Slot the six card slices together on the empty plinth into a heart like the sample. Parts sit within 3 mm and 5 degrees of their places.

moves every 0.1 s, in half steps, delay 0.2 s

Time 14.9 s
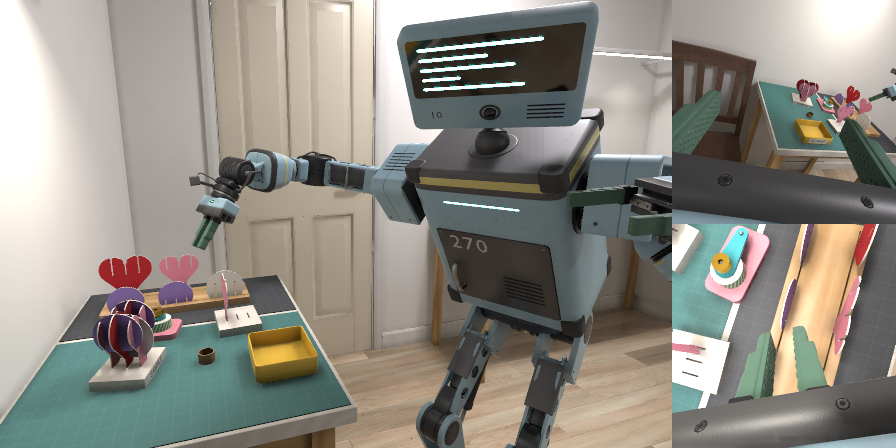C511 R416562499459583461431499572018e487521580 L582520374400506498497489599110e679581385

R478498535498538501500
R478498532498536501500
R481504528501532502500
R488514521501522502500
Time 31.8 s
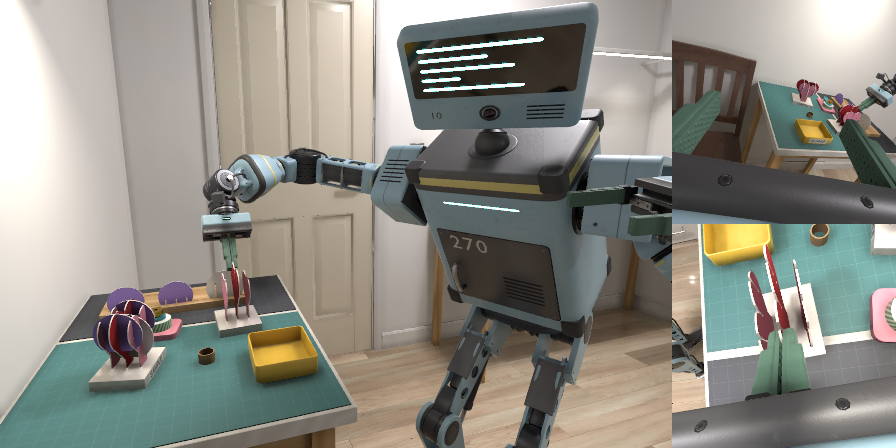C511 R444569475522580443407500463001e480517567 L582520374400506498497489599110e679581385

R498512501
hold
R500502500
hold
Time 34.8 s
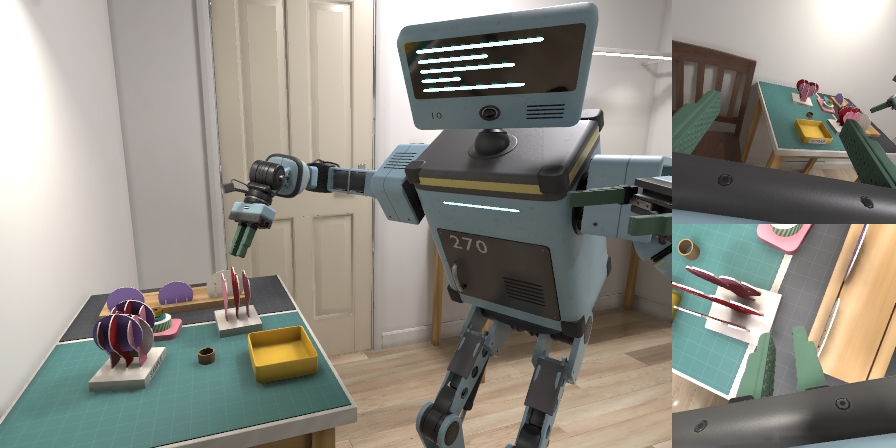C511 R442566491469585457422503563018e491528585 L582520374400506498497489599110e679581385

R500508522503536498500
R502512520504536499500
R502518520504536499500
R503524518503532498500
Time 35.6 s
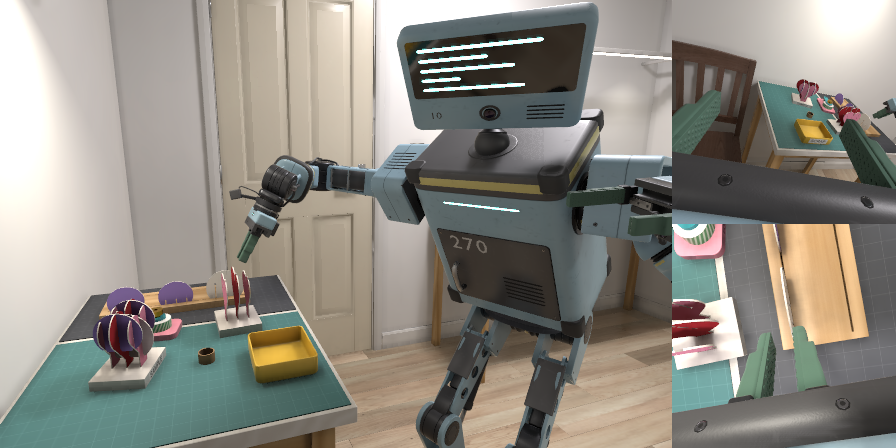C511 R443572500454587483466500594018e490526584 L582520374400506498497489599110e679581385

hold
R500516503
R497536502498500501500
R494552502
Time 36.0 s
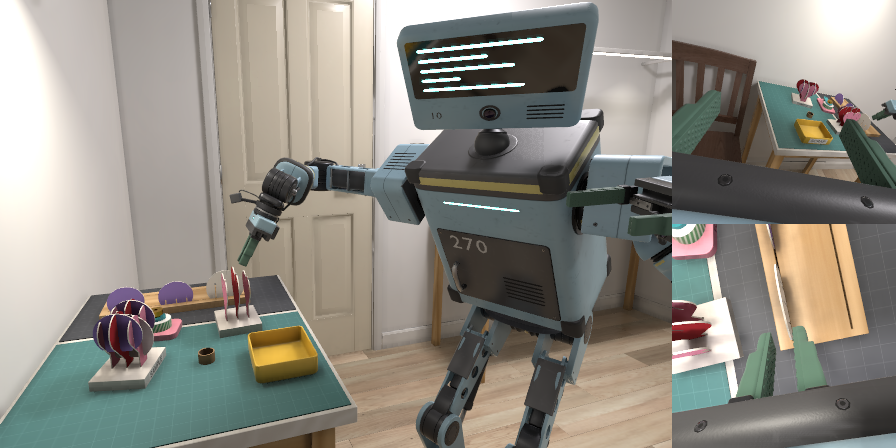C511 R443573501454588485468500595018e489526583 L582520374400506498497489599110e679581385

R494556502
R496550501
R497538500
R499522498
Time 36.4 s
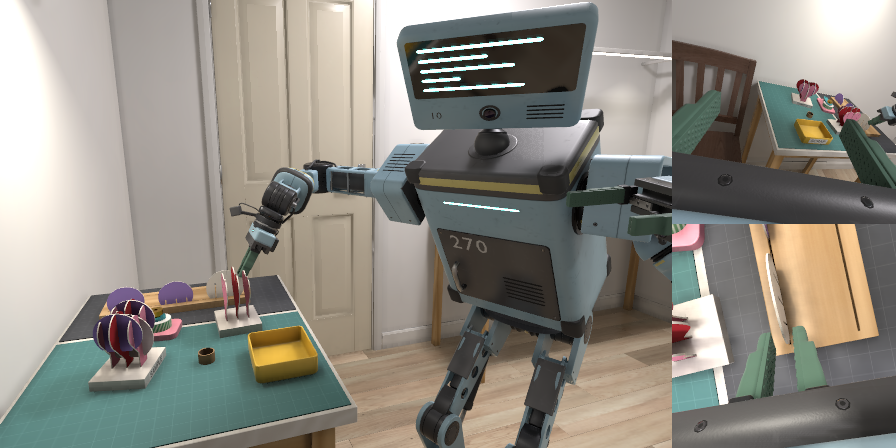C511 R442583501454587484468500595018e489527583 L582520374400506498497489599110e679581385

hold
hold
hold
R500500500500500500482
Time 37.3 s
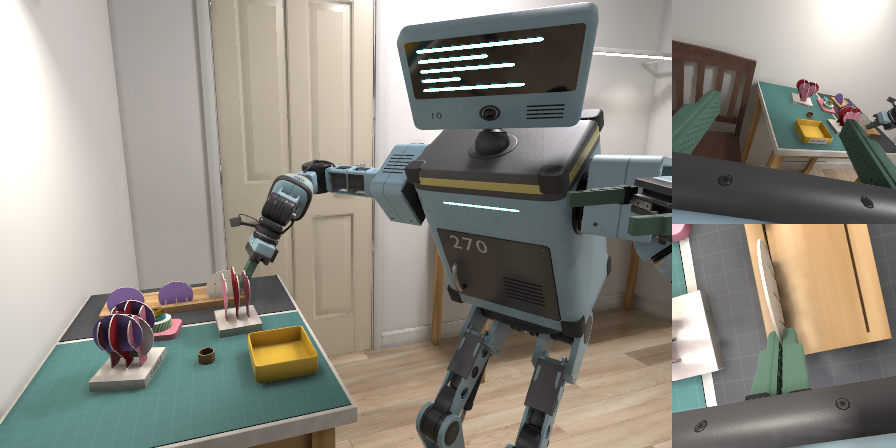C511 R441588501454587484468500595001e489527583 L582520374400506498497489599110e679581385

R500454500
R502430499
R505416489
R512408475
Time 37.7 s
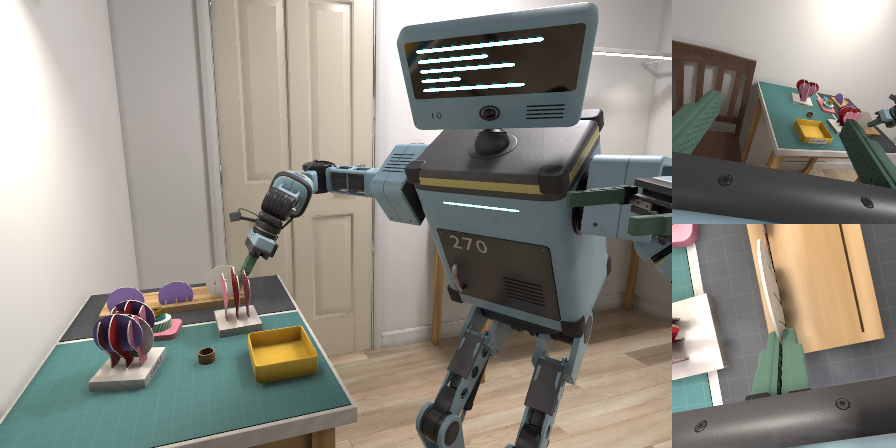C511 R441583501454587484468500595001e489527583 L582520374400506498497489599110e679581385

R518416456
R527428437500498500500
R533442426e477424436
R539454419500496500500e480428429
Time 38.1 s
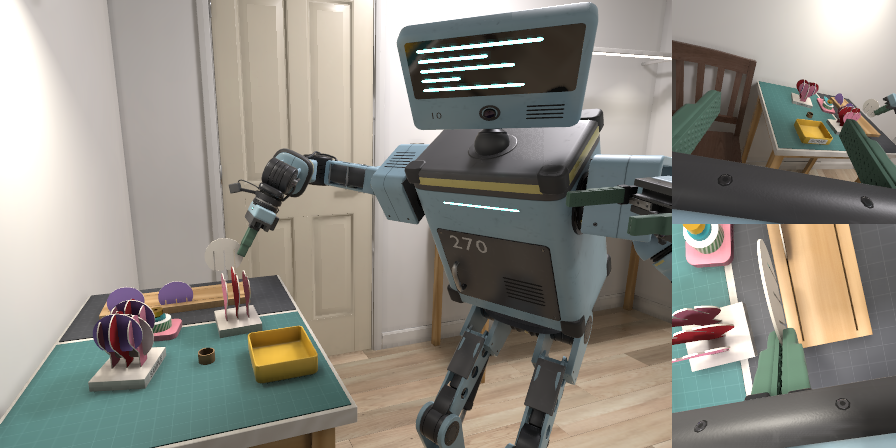C511 R444565496454587484468500595001e487519580 L582520374400506498497489599110e679581385

R539466417e483432424
R538476418500496500500e488438423
R530496435e490460436
R516520464
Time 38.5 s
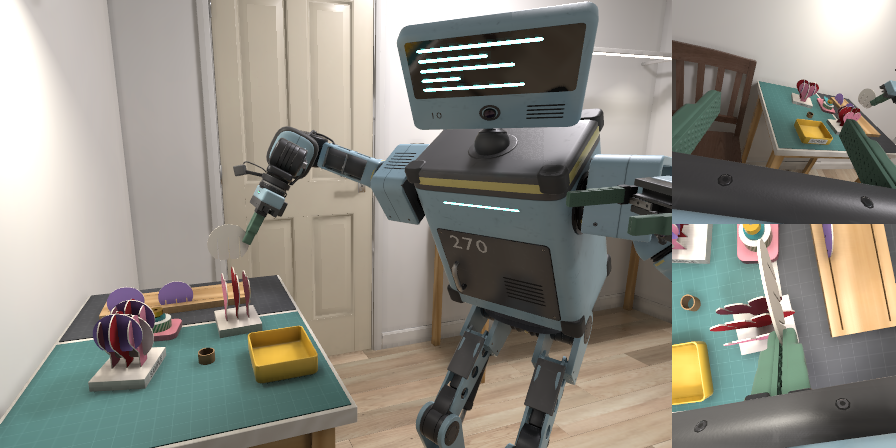C511 R451555481454587483466500594001e483503565 L582520374400506498497489599110e679581385

R505528489
R500516500
hold
R500500500
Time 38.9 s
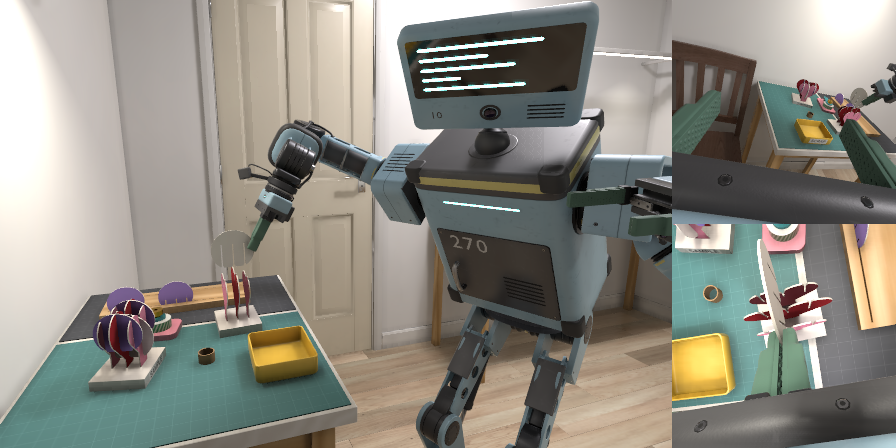C511 R456556470454587483465500594001e481498555 L582520374400506498497489599110e679581385

hold
R500506503
R499518506500498500500
R499530506
R500536503
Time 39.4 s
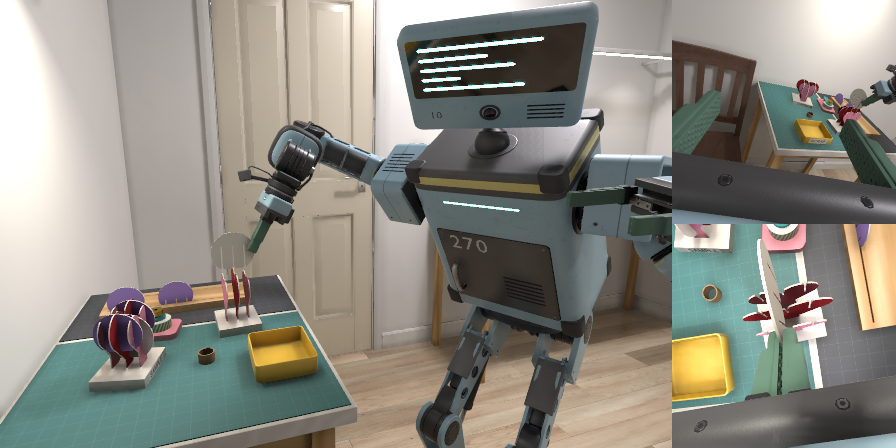C511 R456557470454587483464500593001e481498556 L582520374400506498497489599110e679581385

R500540500
R500540500
R502530499
R503516500
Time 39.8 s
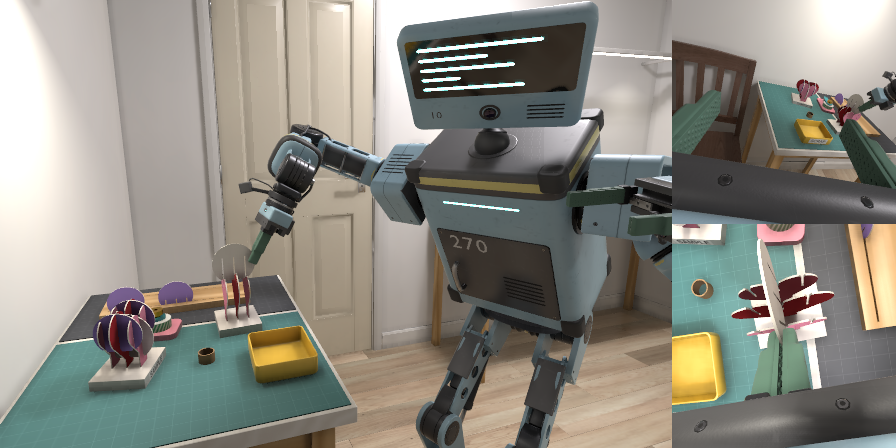C511 R456565470454587483464500593001e480501556 L582520374400506498497489599110e679581385

R500504500
hold
hold
hold
hold
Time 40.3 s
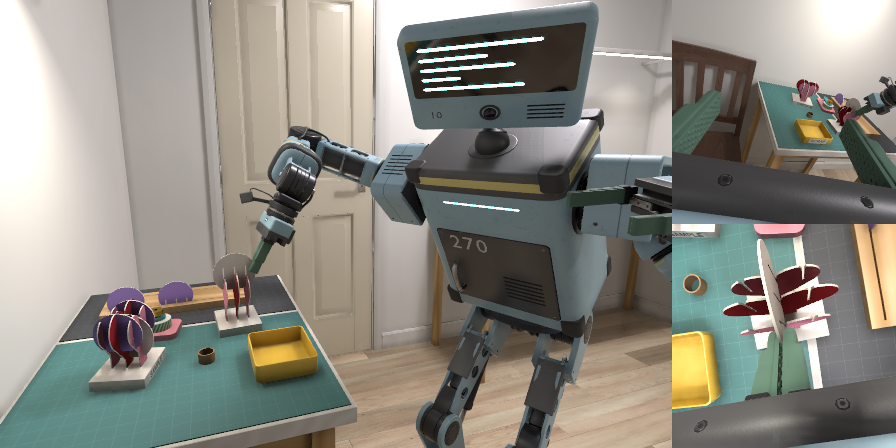C511 R456569470454587482464500593001e479502555 L582520374400506498497489599110e679581385

R500504500
R498508501
R500510500
R500512500
R501516502
R501524502
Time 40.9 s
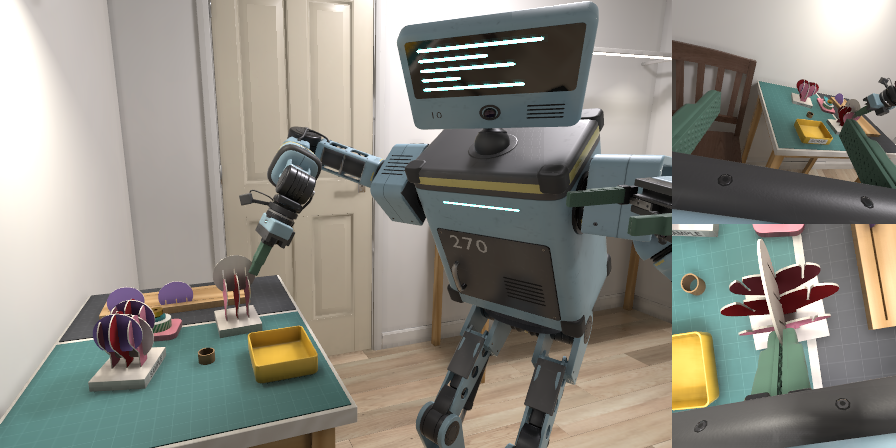C511 R456570470454587482464500593001e479502555 L582520374400506498497489599110e679581385

R500530500
R500536500
R500536500
R500530500
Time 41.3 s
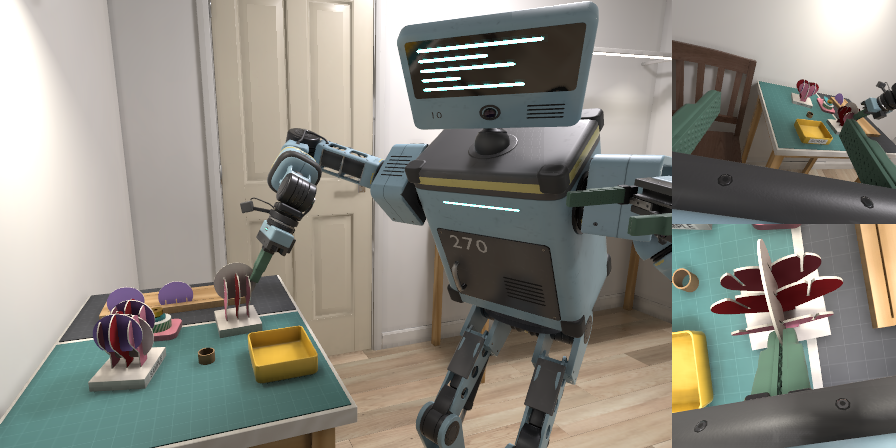C511 R456574471454587482464500593001e478504554 L582520374400506498497489599110e679581385

R500524500
R500514500
hold
hold
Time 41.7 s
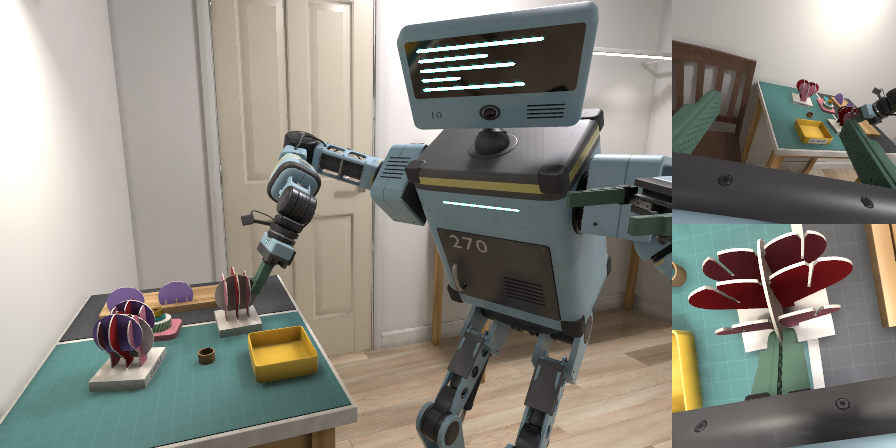C511 R456582471454587482464500593001e477506552 L582520374400506498497489599110e679581385

hold
hold
R500500500500500500517
hold
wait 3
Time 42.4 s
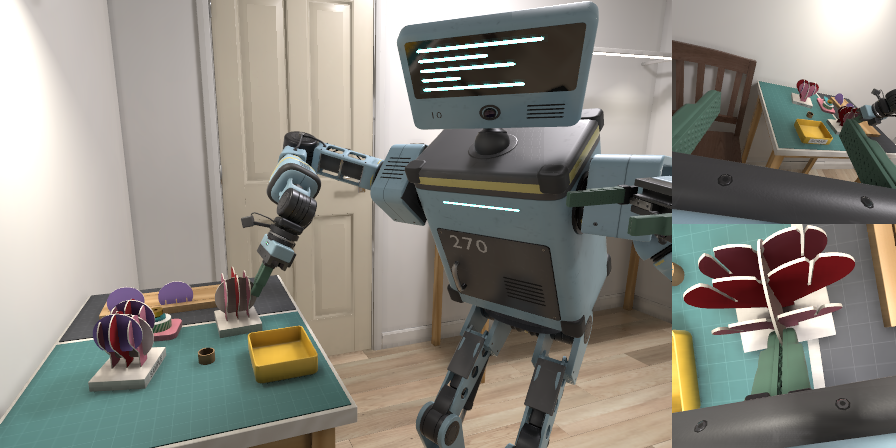C511 R456582471454587482464500593001e477506552 L582520374400506498497489599110e679581385

hold
R500490500
R503474500e504498512
R501450502
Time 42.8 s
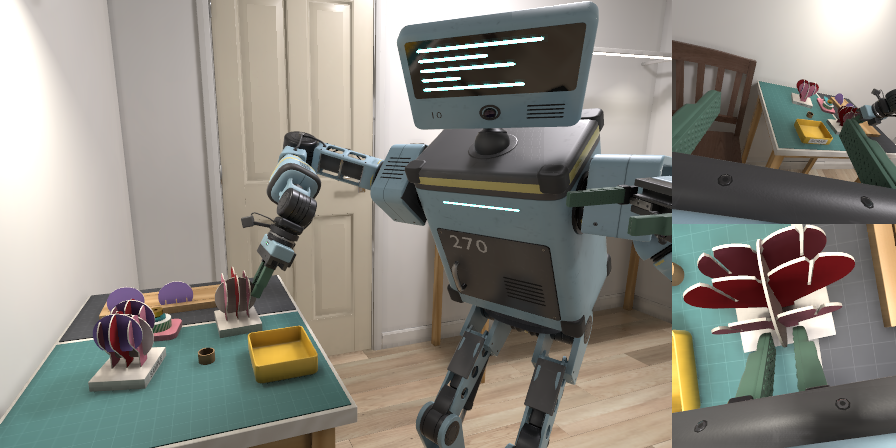C511 R456582471454587482464500593018e477506552 L582520374400506498497489599110e679581385

R501426504
R488414511
R466418521498502501500
R441440531
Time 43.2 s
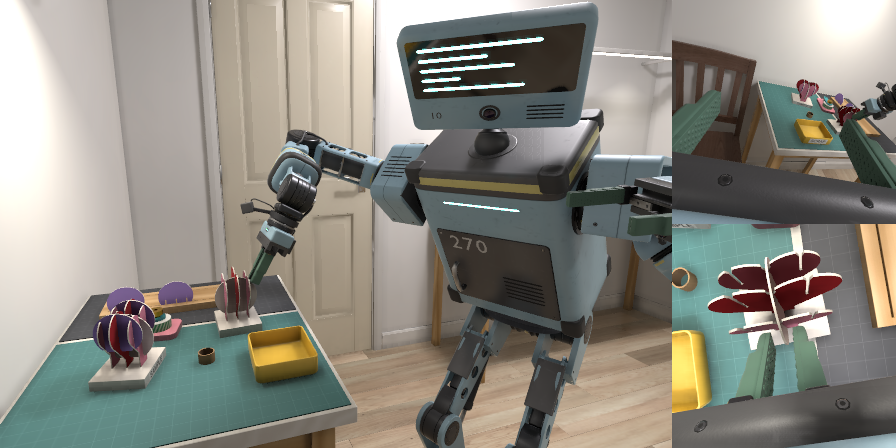C511 R456572471454587482464500593018e479503555 L582520374400506498497489599110e679581385

R423474539500502503500
R412502542
R409516541500504503500e500532524
R410524543500504503500
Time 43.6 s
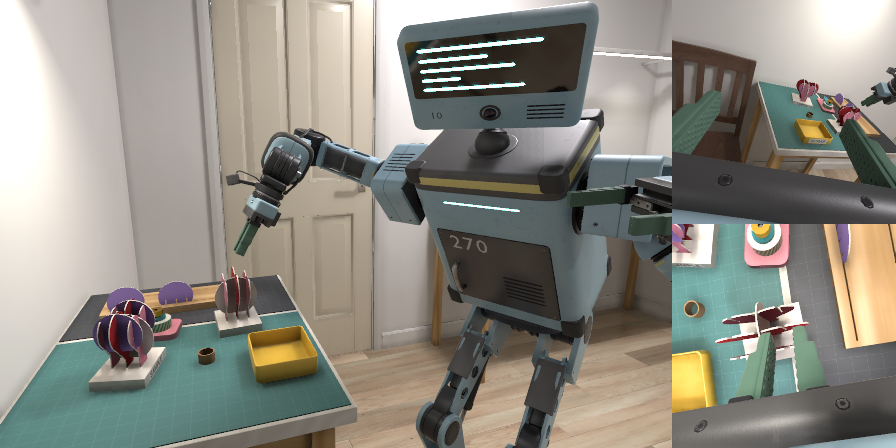C511 R445560477453587482465500594018e482504563 L582520374400506498497489599110e679581385

R412528542501504504500
R420536539
R432552532500502503500
R452558522
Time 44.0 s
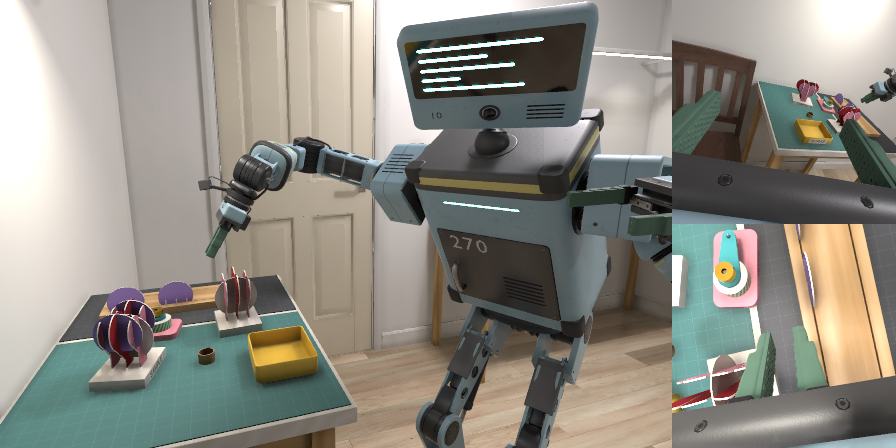C511 R426564486452586483467500594018e482509567 L582520374400506498497489599110e679581385

R476552512
R495532503
R500512500
hold
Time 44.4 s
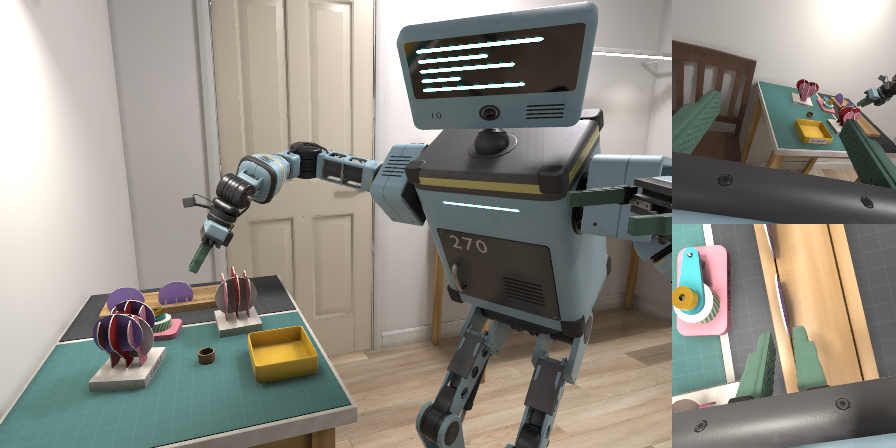C511 R415574491451585483468500595018e480513566 L582520374400506498497489599110e679581385

R500500500
hold
R500508500
R499520498
R497536500
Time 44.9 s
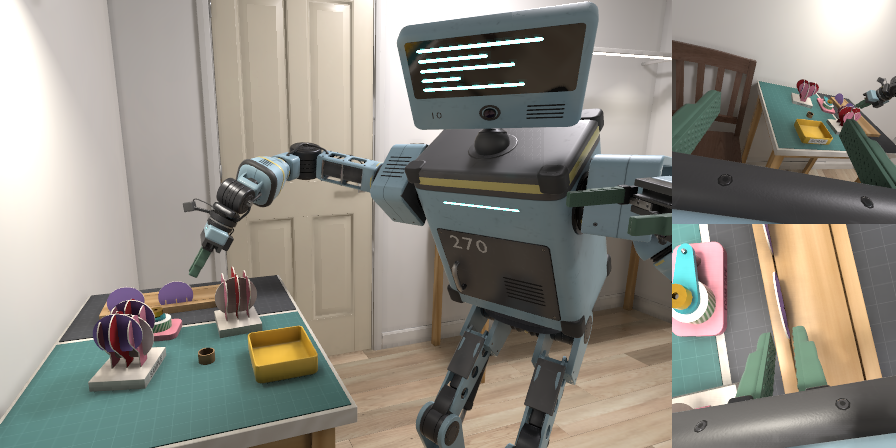C511 R415577491450585483468500595018e480513566 L582520374400506498497489599110e679581385

R496548498
R496550498
R497542500
R498526501
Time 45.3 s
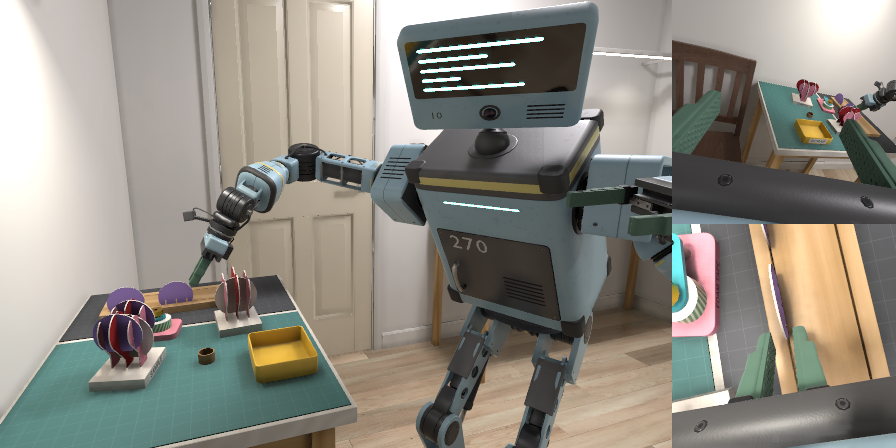C511 R414584491450585483468500595018e479514564 L582520374400506498497489599110e679581385

Re500510503
R500502500
hold
hold
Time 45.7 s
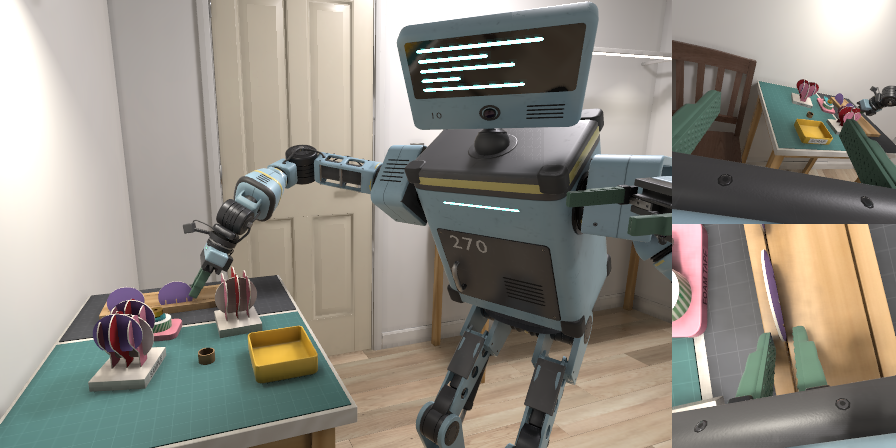C511 R414590491450585483468500595018e478516562 L582520374400506498497489599110e679581385

R500500500500500500482
hold
hold
hold
R500492500
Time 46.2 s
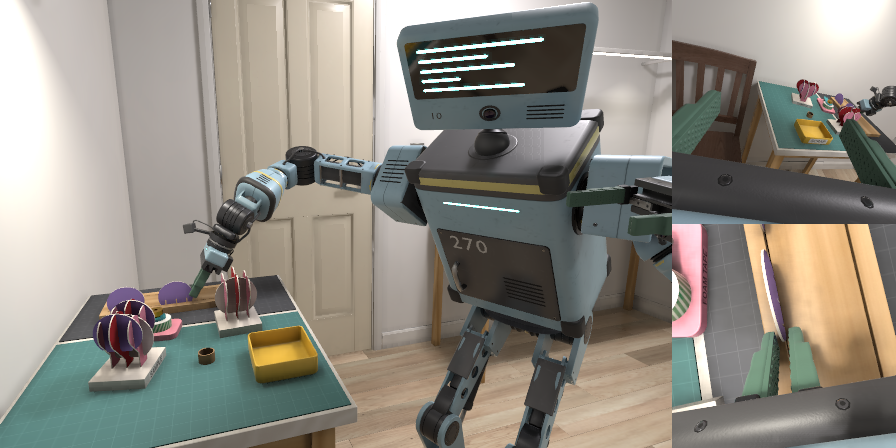C511 R414590491450585483468500595011e478516563 L582520374400506498497489599110e679581385

R499476498
R500452497
R507428495
R519416489
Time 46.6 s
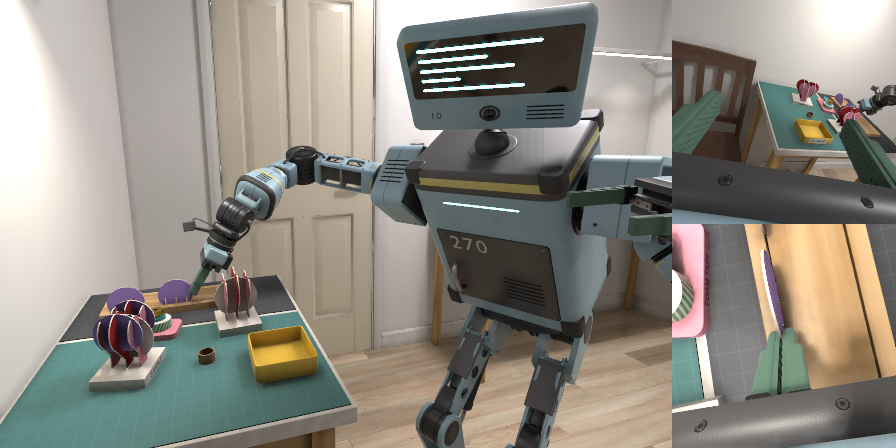C511 R414588491450585483468500595001e478516563 L582520374400506498497489599110e679581385

R536414478
R552422466
R567438456500498500500
R578458451
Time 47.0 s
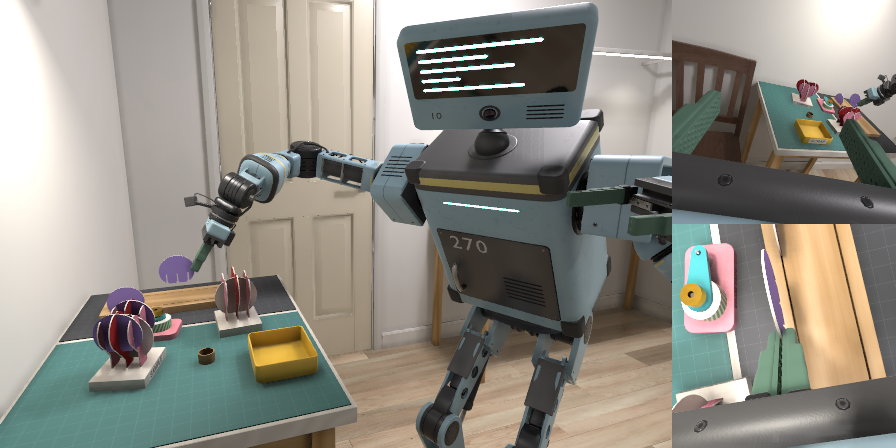C511 R418571488450585483468500595001e480511565 L582520374400506498497489599110e679581385

R584470446500498500500e497476475
R586476445500498500500
R586480445500496500500
R586480445
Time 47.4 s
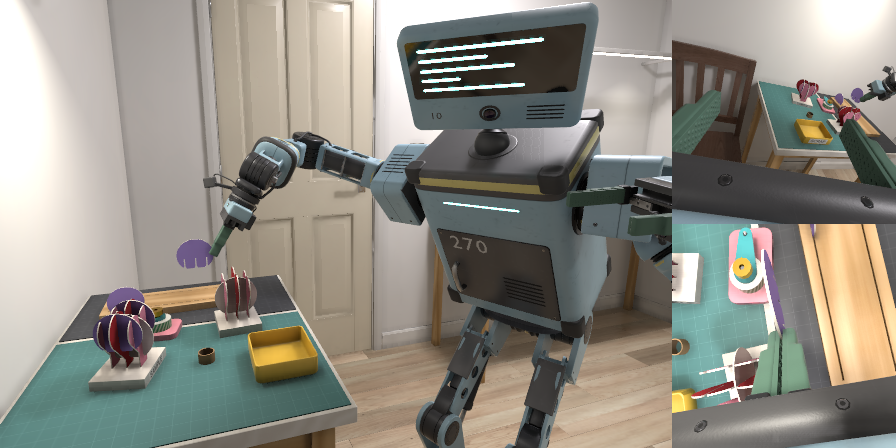C511 R434560478450585482467500594001e481505562 L582520374400506498497489599110e679581385

R585480448
R570492456499498498500
R541512474
R518520490
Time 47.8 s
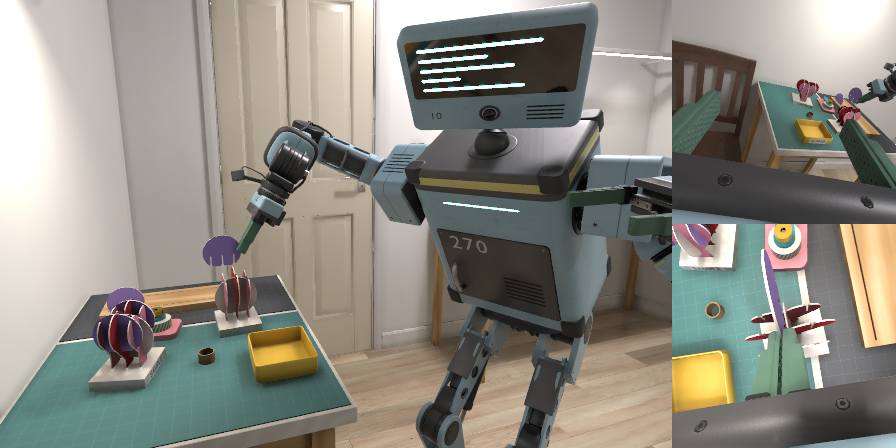C511 R453556467450585482465500594001e481496553 L582520374400506498497489599110e679581385

R505514497
hold
R500500500
hold
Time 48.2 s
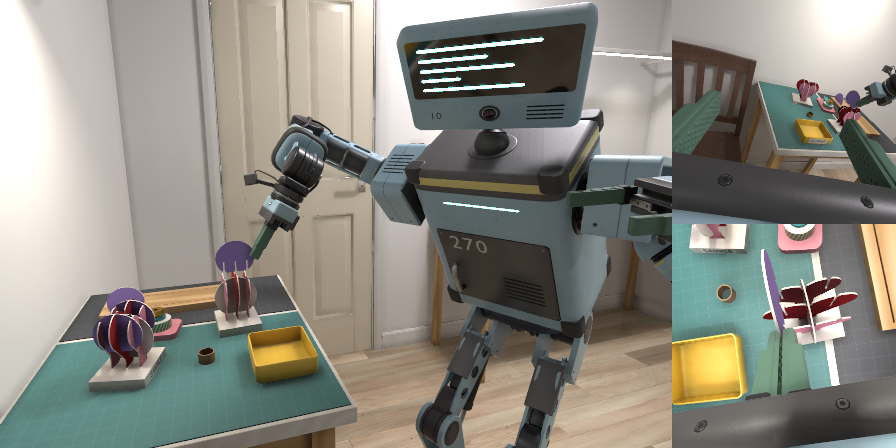C511 R458559463451585481464500593001e481495549 L582520374400506498497489599110e679581385

hold
R500510503
R501520504500498500500
R502534503
R501542502e490520492
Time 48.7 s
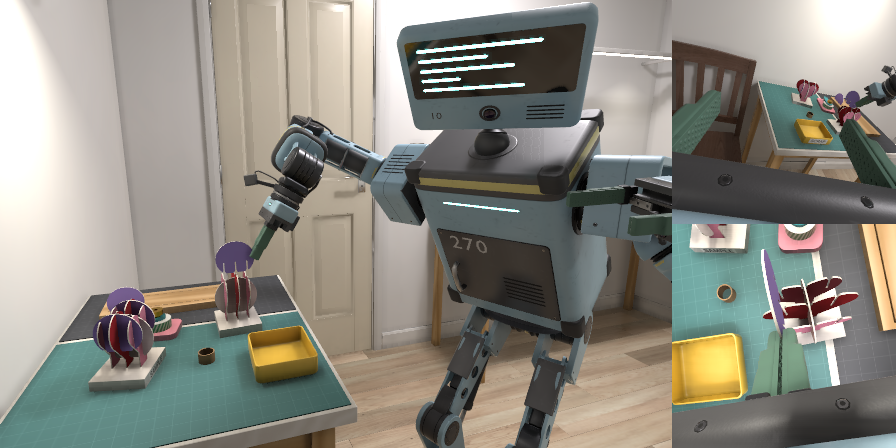C511 R458559463451585481464500593001e480495549 L582520374400506498497489599110e679581385

R500544500e489522491
R500538500
R500522500
R500508500
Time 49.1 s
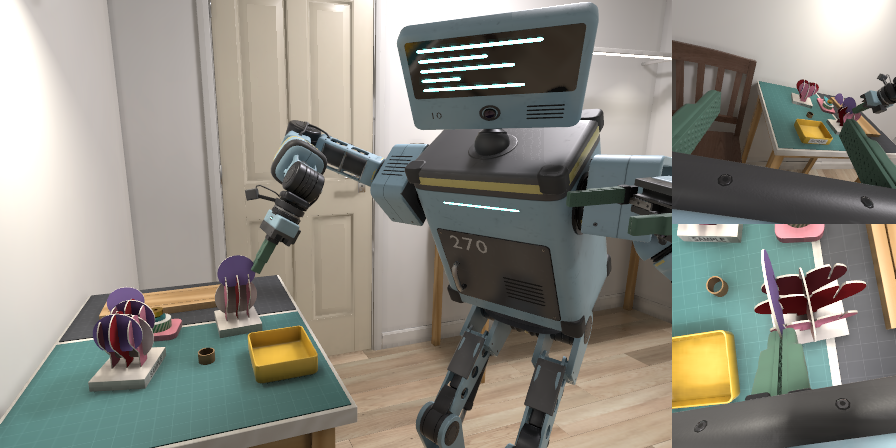C511 R459567464451585481463500593001e479499548 L582520374400506498497489599110e679581385

hold
hold
R500502500
R500504500
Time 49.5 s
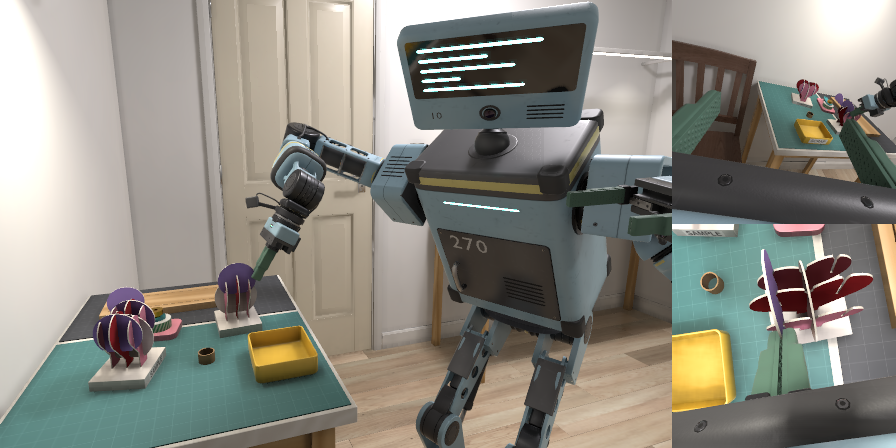C511 R459571464451585481463500593001e478500547 L582520374400506498497489599110e679581385

R500508500
R500510500
R500512500
R500514500
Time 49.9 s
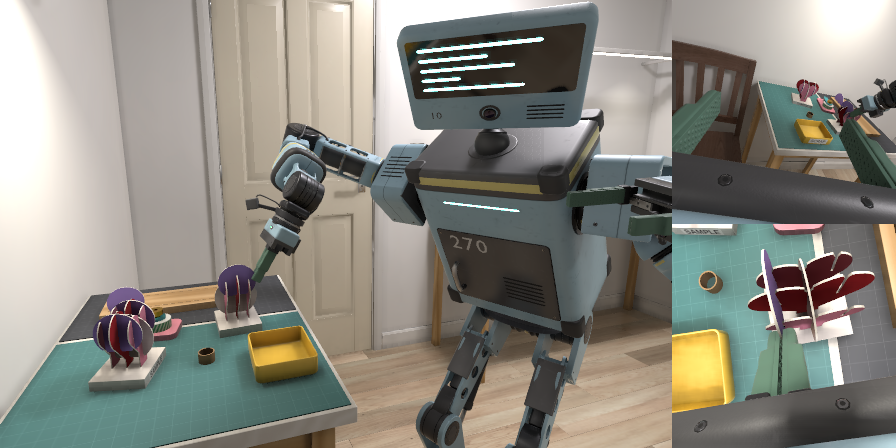C511 R459572464451585481463500593001e478500547 L582520374400506498497489599110e679581385

R500516500
R500518500
R500516500
R500512500
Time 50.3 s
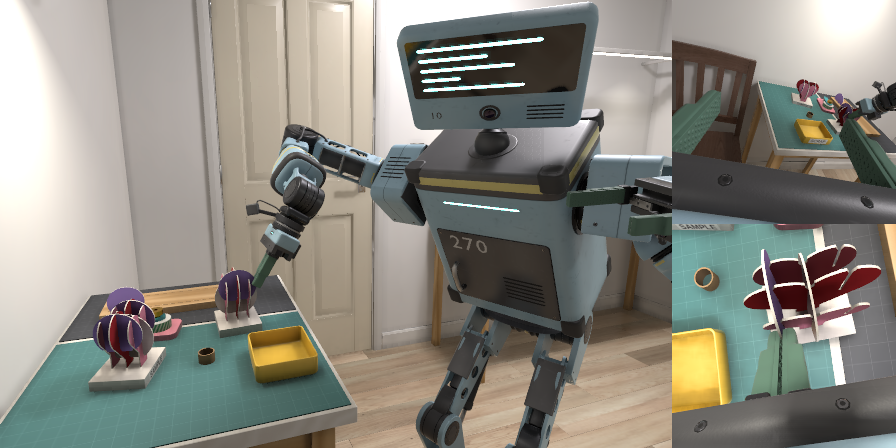C511 R459575464451585480463500593001e477501546 L582520374400506498497489599110e679581385

R500508500
hold
hold
hold
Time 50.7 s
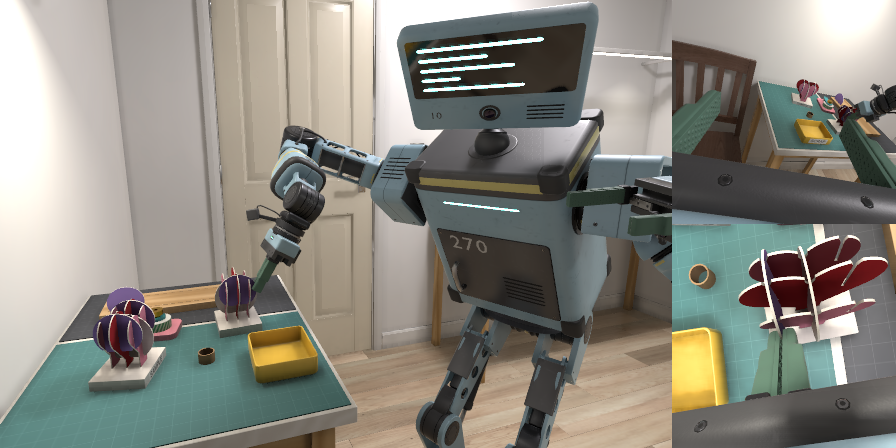C511 R459577464451585481463500593001e477502546 L582520374400506498497489599110e679581385

R500498500502500499517
hold
R500500500
hold
R501492502
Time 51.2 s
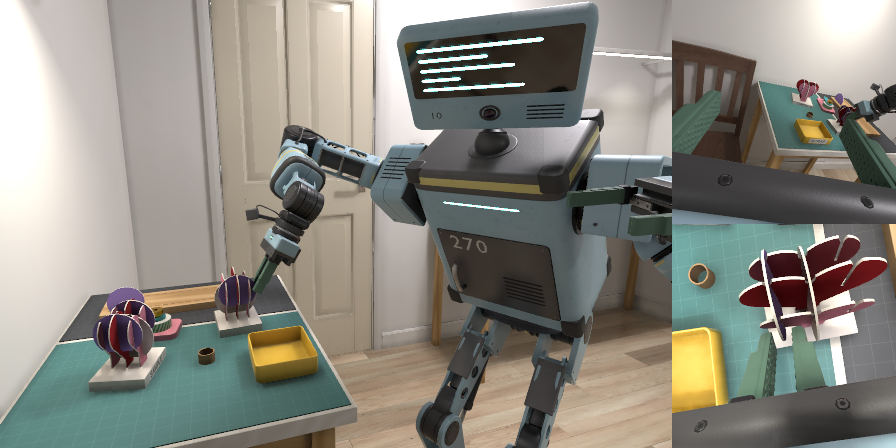C511 R459577463451585481463500593016e477502545 L582520374400506498497489599110e679581385

R503476500
R498452504
R484428509500500503500
R461428515
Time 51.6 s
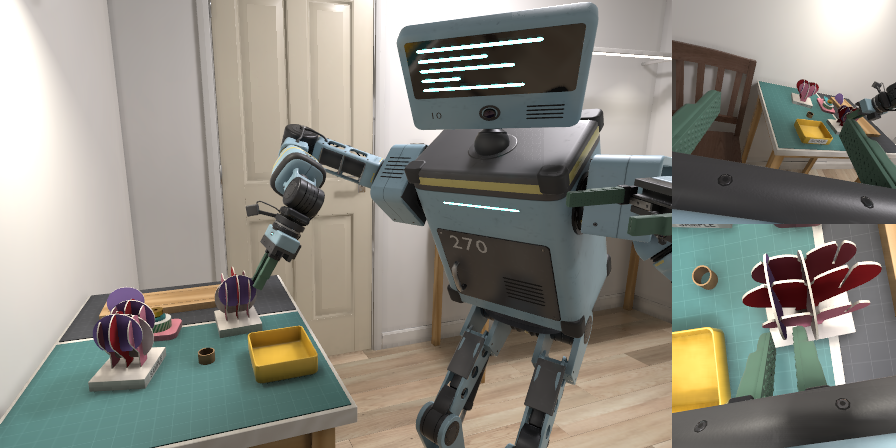C511 R459574464451585481463500593018e477501546 L582520374400506498497489599110e679581385

R433448520500502500500
R414474523500502500500
R405492525e498522521
R401500525500502503500e495524513
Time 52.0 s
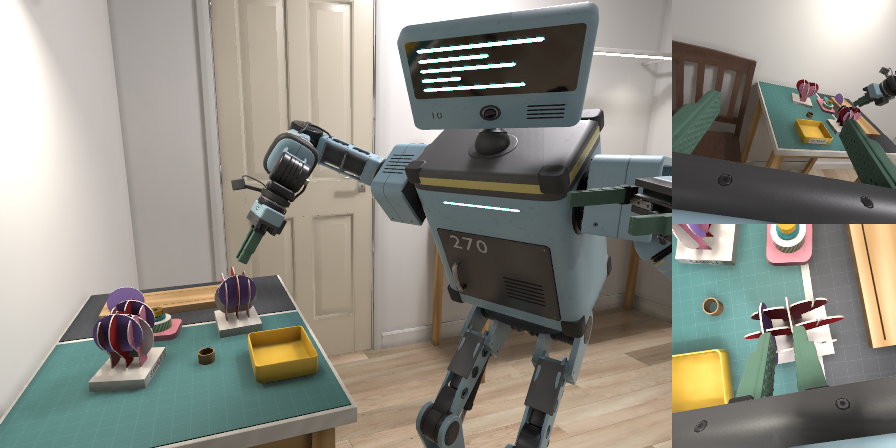C511 R448561467451585481464500593018e480498552 L582520374400506498497489599110e678581385

R402504524e493520505
R402504524500502503500
R402504524500502503500
R402504524500502503500
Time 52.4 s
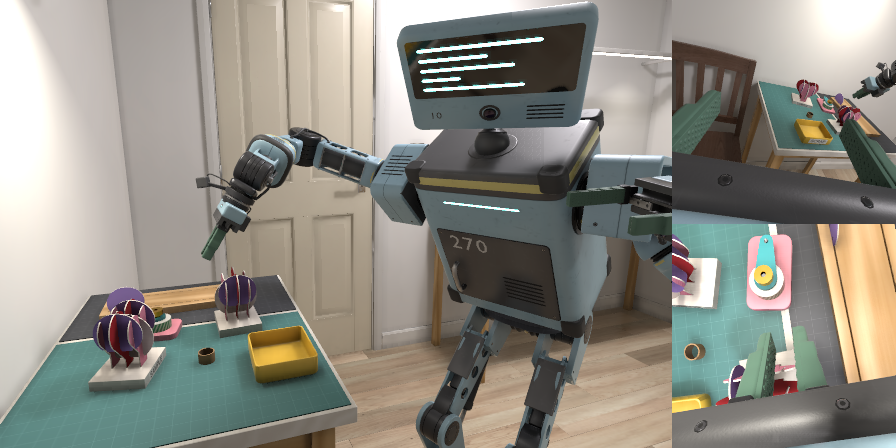C511 R427561472450584481465500594018e479503555 L582520374400506498497489599110e679581385

R403502526
R405506525500502503500
R407516524500504503500
R416536519
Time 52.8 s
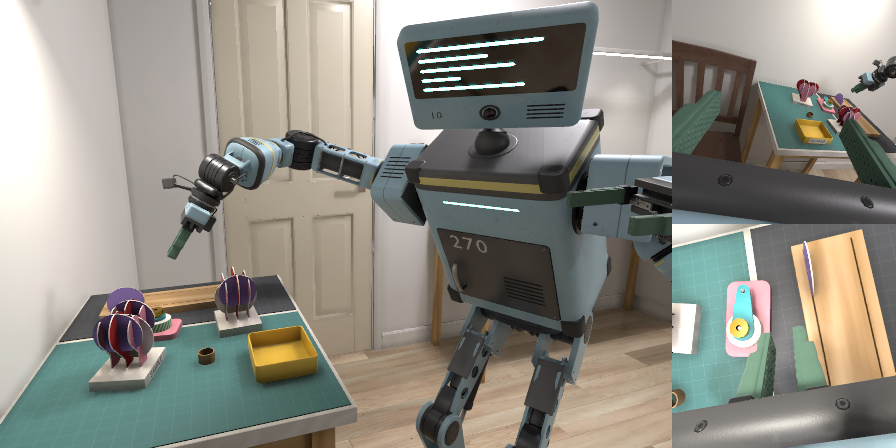C511 R406561478449584482466500594018e477505552 L582520374400506498497489599110e679581385

R437558515e483540468
R460564509
R482554505
R496532501
